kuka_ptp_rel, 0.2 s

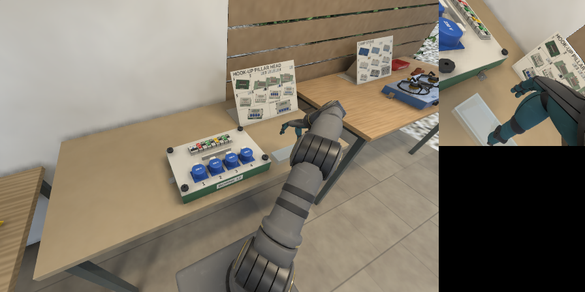R joints 58 46 -2 61 40 64 -83, 427 -415 123, 0 1 -100, 99 16 0, 79, tips 12 -7 104, 18 85 105, 3 85 105. Torso joints 510. Base. Camera 13 123 666, 65 -30 -70, -43 -90 0

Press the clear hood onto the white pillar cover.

PTP_REL {A1 1.08, A2 6.04, A3 -0.39, A4 -4.72, A5 0.96, A6 -2.69, A7 1.74}
